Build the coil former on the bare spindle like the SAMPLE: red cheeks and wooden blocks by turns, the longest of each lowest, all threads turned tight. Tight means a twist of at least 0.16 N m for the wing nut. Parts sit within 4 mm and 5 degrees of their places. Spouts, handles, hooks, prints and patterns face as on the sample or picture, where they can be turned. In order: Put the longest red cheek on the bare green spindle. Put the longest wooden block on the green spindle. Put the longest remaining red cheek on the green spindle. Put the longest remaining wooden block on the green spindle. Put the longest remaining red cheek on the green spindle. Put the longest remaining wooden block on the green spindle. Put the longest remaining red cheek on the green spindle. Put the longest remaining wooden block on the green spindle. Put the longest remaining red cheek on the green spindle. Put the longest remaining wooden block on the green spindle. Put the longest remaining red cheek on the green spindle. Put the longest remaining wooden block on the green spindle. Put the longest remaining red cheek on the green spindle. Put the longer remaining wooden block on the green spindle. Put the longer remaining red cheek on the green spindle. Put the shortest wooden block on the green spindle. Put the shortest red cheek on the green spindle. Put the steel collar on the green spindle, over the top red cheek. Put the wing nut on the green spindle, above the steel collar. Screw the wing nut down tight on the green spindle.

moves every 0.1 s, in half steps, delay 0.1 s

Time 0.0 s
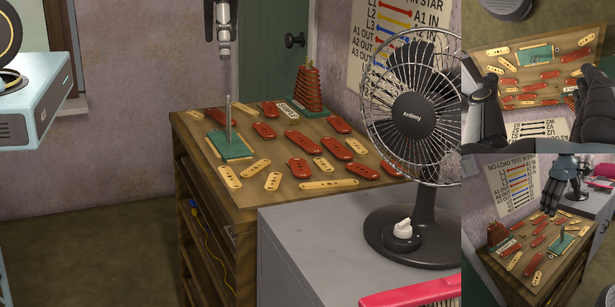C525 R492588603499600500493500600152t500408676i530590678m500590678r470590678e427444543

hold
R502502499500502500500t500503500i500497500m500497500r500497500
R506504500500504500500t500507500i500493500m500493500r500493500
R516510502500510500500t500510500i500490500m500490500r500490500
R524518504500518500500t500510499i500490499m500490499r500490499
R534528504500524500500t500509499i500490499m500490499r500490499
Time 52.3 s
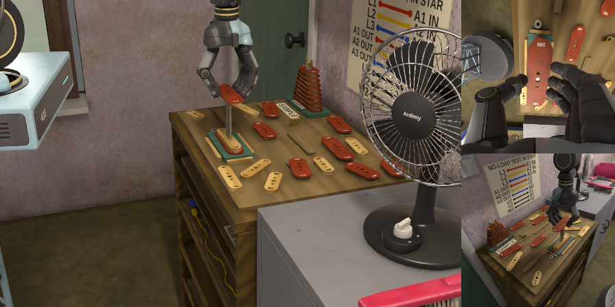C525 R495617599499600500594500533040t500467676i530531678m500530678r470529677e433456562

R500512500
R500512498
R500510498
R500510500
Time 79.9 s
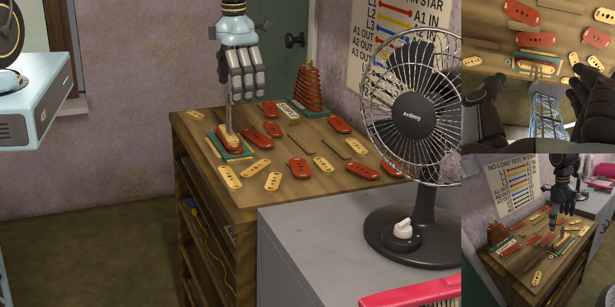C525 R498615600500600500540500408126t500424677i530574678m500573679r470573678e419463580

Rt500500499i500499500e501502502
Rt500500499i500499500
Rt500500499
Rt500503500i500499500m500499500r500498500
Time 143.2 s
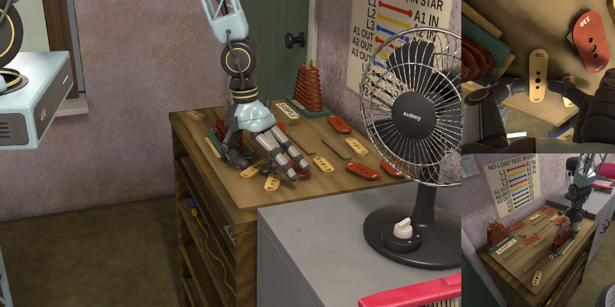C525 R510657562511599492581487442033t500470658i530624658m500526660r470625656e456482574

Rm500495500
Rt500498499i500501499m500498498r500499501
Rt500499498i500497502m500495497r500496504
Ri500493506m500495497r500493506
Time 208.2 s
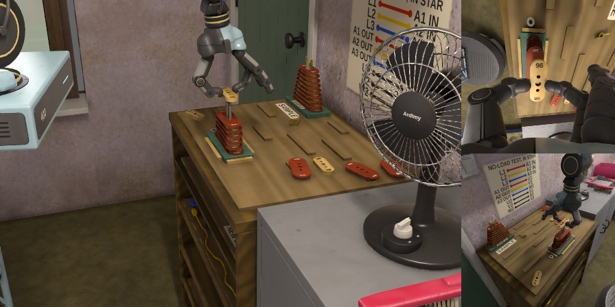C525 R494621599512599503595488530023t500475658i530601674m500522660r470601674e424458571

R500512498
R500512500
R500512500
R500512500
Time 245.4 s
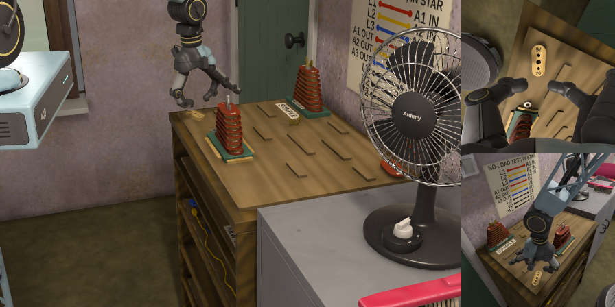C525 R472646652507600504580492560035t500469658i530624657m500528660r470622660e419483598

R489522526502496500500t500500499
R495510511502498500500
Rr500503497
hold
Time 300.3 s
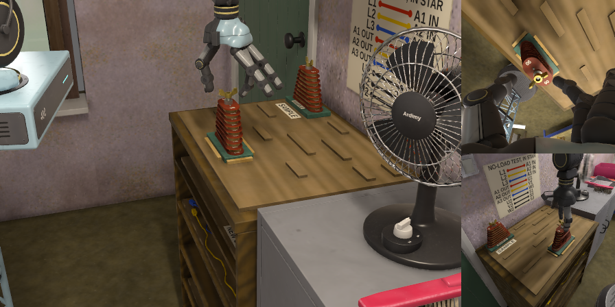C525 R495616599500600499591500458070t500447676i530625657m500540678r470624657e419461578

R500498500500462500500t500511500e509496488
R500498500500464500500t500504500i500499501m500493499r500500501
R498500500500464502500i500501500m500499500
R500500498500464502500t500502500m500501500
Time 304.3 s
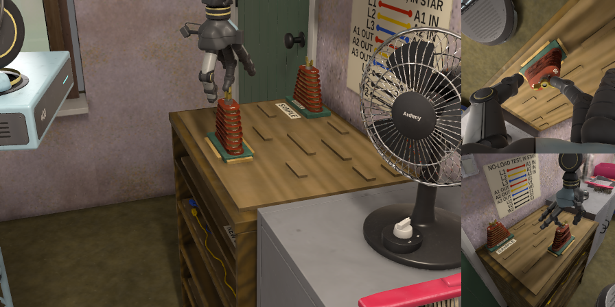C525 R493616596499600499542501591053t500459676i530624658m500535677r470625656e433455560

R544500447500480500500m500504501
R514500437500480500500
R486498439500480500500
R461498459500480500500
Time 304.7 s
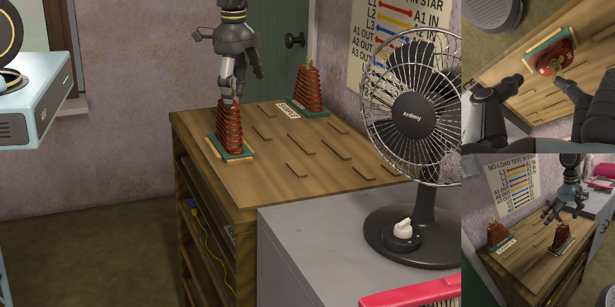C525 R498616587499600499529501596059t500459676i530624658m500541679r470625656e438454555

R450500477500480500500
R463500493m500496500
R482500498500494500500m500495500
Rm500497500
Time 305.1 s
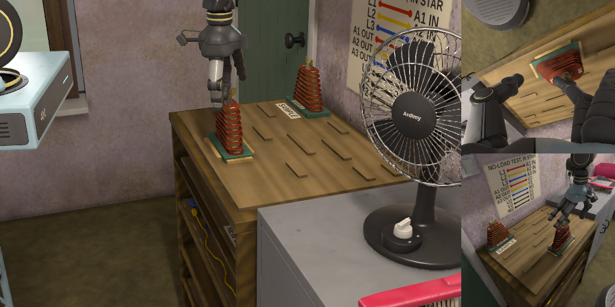C525 R490616582500600500519501598056t500459676i530624658m500539678r470625656e435450550

R500502500m500498499
R499500504
R486500521500492500500e490502516
R476500539500484500500m500502500
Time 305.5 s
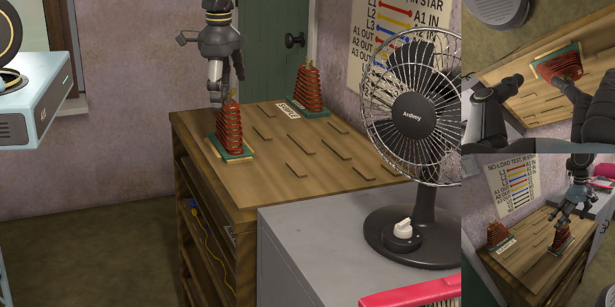C525 R490616584499600500517500599052t500459676i530624658m500534677r470625656e434450551

R484502556500480500500
R510502560500478500500m500505501
R542502548500478500500
R560502532500478500500m500506501
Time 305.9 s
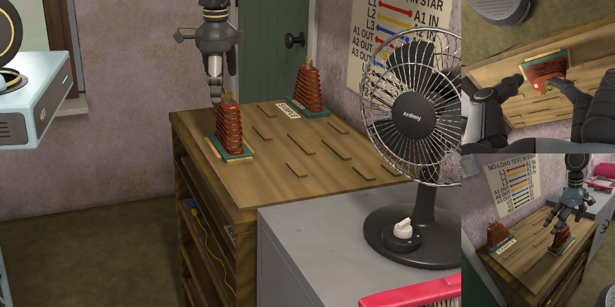C525 R489617593499600500504500600053t500459676i530624658m500536677r470625656e434452554

R566500500500480500500
R562500474500480500500
R541500451500480500500
R517500440500480498500
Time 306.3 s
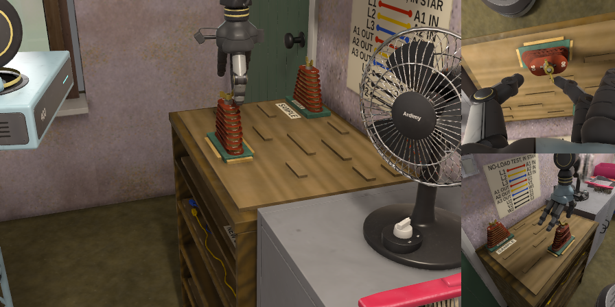C525 R502617593499600499488501599060t500459676i530624658m500542678r470625656e442456554

R487500443500480498500m500497500
R463500458500478500500m500495500
R450500485500478500500m500494500
R446500511500478500500m500493500
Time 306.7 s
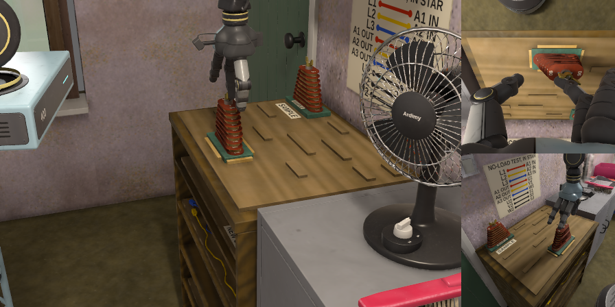C525 R497617583500600500472500596058t500459676i530624658m500540678r470625656e442452546

R457500539500478500500e481498520
R477502558498480501500e490510531
R509502564498480501500m500502500e509520531
R537502557500478500500m500503500e523526522
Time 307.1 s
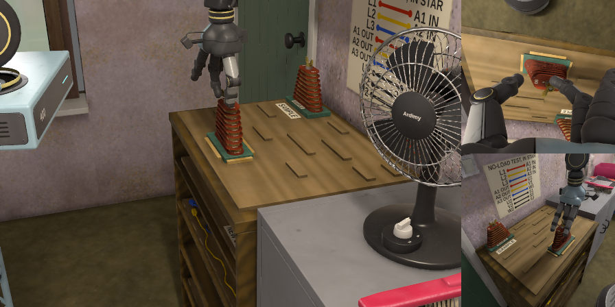C525 R492617593499600499458501591051t500459676i530624658m500534678r470625656e440453550

R558500533500478500500m500504500
R566500508500480500500m500504500
R561500478502480500500m500503500
R546500456502480500500
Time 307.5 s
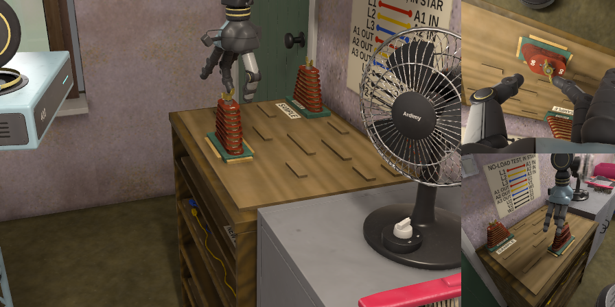C525 R503617597499600499446501584057t500459676i530624658m500539678r470625656e446457551

R516500444500480498500
R489500446500480498500m500497499
R462500462500478500500m500496499
R449500481500478500500m500496499
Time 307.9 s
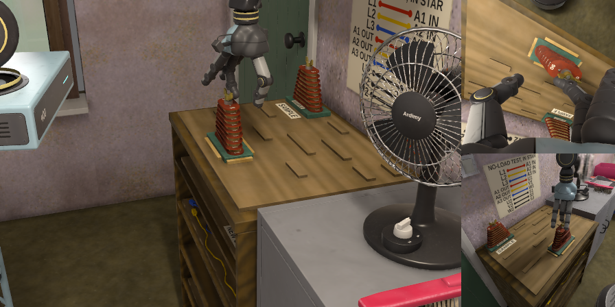C525 R505617587500600500434500575059t500459676i530624658m500541678r470625656e450456544

R445502513500478500500m500497500
R454502542500478500500
R478502554498480500500
R503502552498484500500m500503501
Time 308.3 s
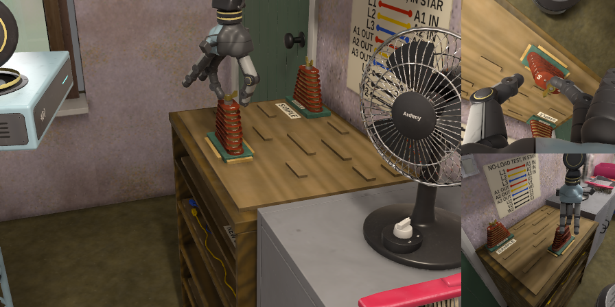C525 R496617590500600500424500564052t500459676i530624658m500535677r470625656e446454543

R517500539500486500500m500504501
R520500526500490500500
R514500510m500503501
Rm500502500
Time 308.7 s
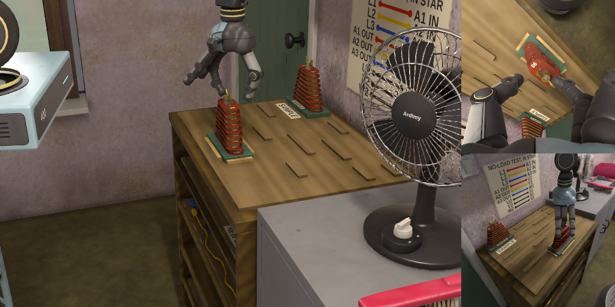C525 R499617597500600499418500557056t500459676i530624658m500539678r470625656e449457547

R502498500502500500500
Re497498503
Rm500499500
hold
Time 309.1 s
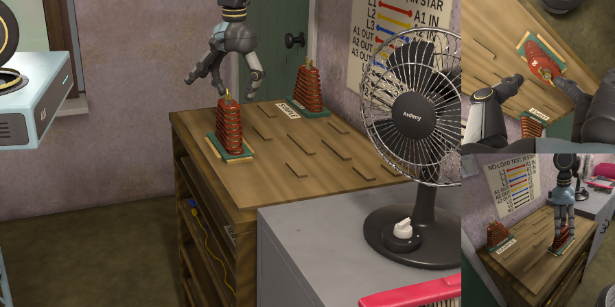C525 R499617598499600500418500557058t500459676i530624658m500541678r470625656e448456548

R498500500500504500500t500502500i500501499m500500499
R496502501500516500500t500501500m500498500
R491502502500532500500t500507499i500499501m500488498r500496503
R491502504500540500500t500516496i500496503m500474494r500493506
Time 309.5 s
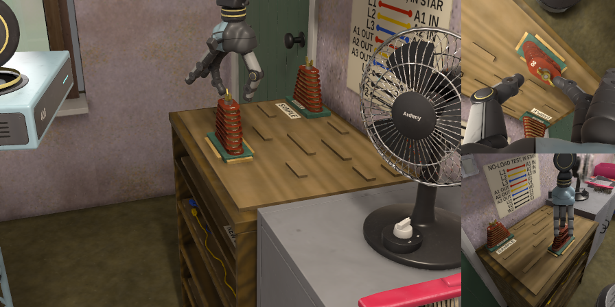C525 R498618598499600500425500566054t500461676i530623658m500538678r470624657e447456549

R493500502500542500500t500519495i500492506m500471491r500493506
R496500501500542500500t500522493i500492506m500467487r500492506
R496500499500542500500i500492506m500476490r500492506
R496500499500542500500i500492505r500492506
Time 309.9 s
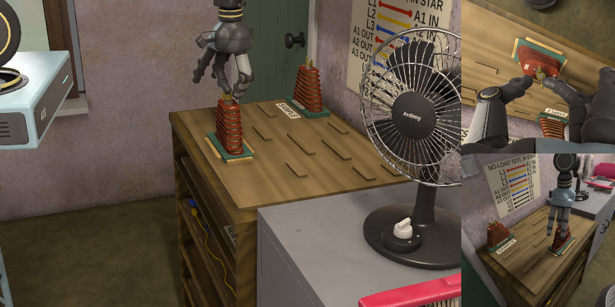C525 R496618599499600500447500585009t500483670i530614665m500515672r470615665e444456552

R499498498500542500500t500503499i500492505m500486493r500492505
R499498496500552500500i500492505m500487494r500492505
R499498496500562500500t500499500i500492505r500492505
R497498495498566500500t500512498i500492505m500477491r500492505
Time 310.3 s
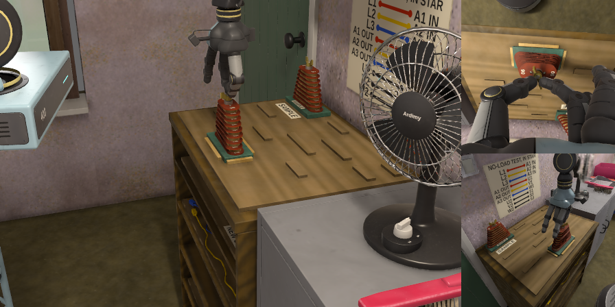C525 R496618599500600500481500598002t500486669i530605671m500511671r470605671e441456556

R497498495498568500500i500492504m500478491r500492504
R496498493500568500500t500509499m500481492e473502526
R495502495500566500500t500504499i500492504m500487494r500492504
R495502497500556502500t500499501i500491504m500495498r500491504
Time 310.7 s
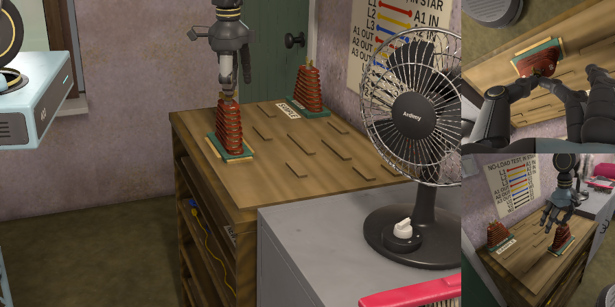C525 R496617599500600500523500597000t500489671i530597675m500510673r470597675e437456559

R495502497500548502500t500493503i500491504m500503501r500491504
R497502497500544500500t500489504i500495502m500510503r500495502
R497502497500542500500t500494504i500505498m500505503r500504498
R499502498500540500500t500496503i500513494m500504503r500513494
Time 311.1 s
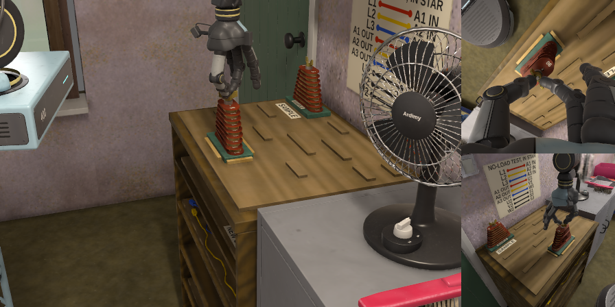C525 R495618599500600500558501582011t500482674i530589679m500516675r470590679e433457564

R500500500500540500500i500518491m500501502r500518491
R500500500500542500500t500494502i500523486m500505502r500522487
R500500500500540500500t500493501m500506501r500516490
R500502500500526500500t500493501i500516489r500516489
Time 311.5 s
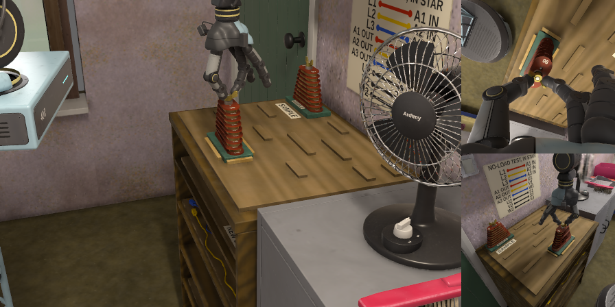C525 R495618599500600500577501564017t500479676i530610668m500519678r470610668e431457566

Ri500512491r500512490
Rm500500501r500508493
R500500500500500500500t500501500m500499500
R500500500500512500500t500502500
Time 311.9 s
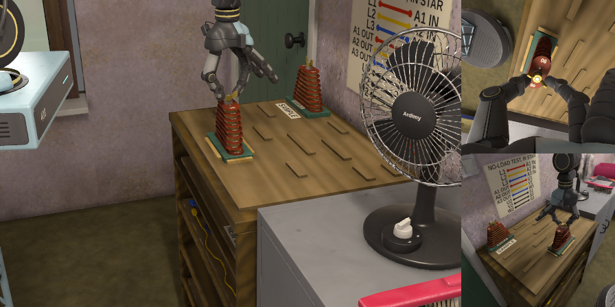C525 R495618599500600499582501558026t500474676i530624658m500523679r470624658e430458567

R498498500500528500500
R498498500500538500500
R498498500500542500500t500502499
R500500500500542500500t500502499
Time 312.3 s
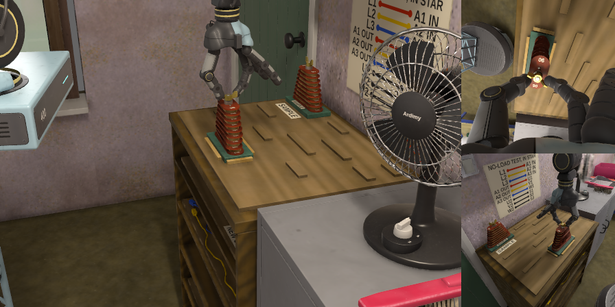C525 R495618599500600499591501540024t500475676i530623658m500522678r470624657e429458569

R500500500500542500500t500502499
R500500500500540500500t500502499
R500498500500540500500
R500498500500542500500
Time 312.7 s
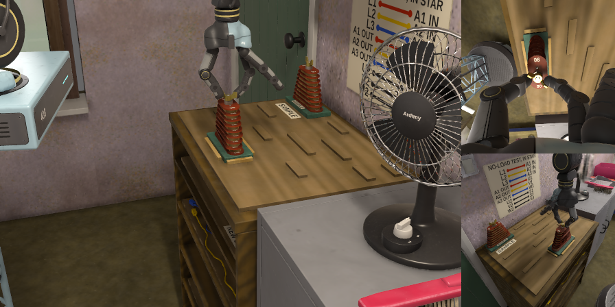C525 R495618599499600499599501512023t500476676i530623658m500522678r470624657e426459572

R500500500500542500500
R500500500500540500500e485508519
R500500500500540500500t500502500
R500500500500542500500m500499500
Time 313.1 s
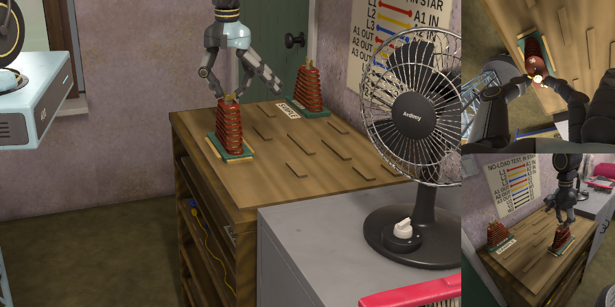C525 R495618599499600499598501479024t500476676i530623658m500522678r470624657e423461576

R500500500500542500500
R502500500500542500500
R500500500500542500500t500503499
R500500500500496500500m500498499
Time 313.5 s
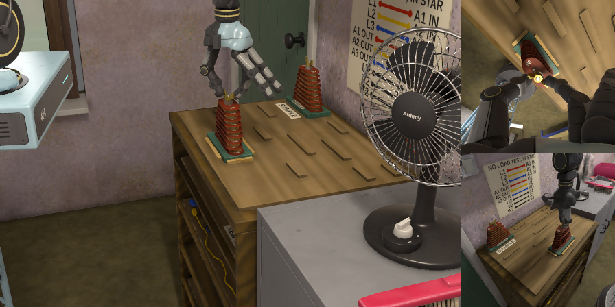C525 R495618599499600499587501451024t500475676i530623658m500523679r470624657e420462579

R500500500500478500500m500497499
hold
Rm500499500
hold
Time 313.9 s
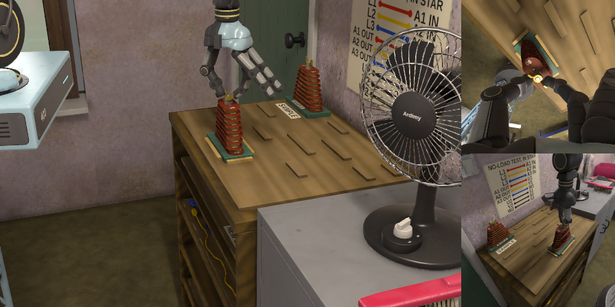C525 R495618599499600499592501460021t500477676i530623658m500521678r470624657e421461577

R500500498500502500500m500501500
R500500498500510500500
R500500500500518500500
R500500500500514500500t500500499
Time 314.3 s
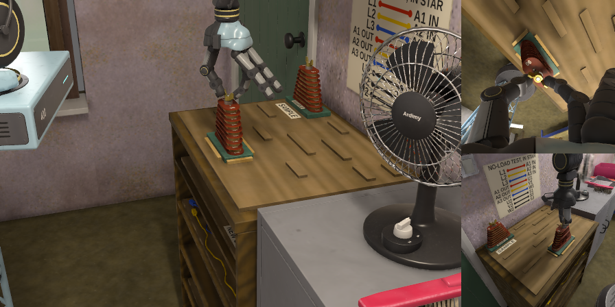C525 R495618599499600499590501456022t500477676i530623658m500522678r470624657e421462578

Rm500499500
R500500500500502500500t500501500
Rt500501500
hold
R500500500500504500500
R500500500500508500500
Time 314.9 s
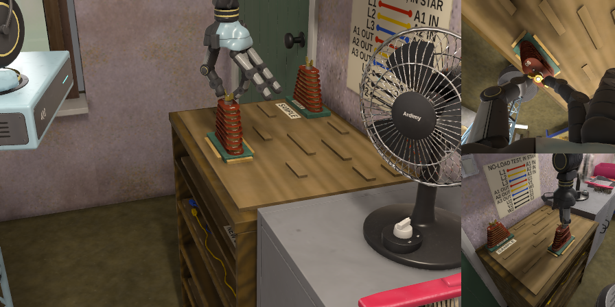C525 R494618599499600499588500452023t500477676i530623658m500522678r470624657e420462578

R500500500500508500500t500500501
Rm500498500
hold
hold
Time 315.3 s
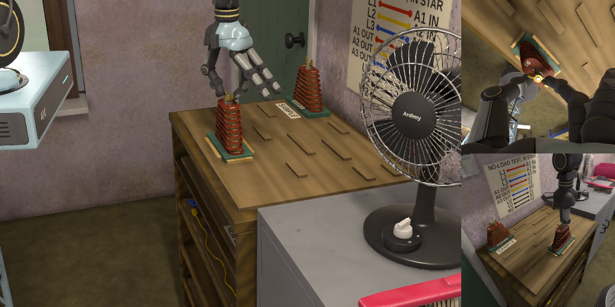C525 R495618599499600499586500449023t500476676i530623658m500522678r470624657e420462579

R500500500500490500500t500499500
R500498500500478500500t500495499m500502499
R500490500500476500500t500491499m500507499
R500482498500482500500t500487499m500512499
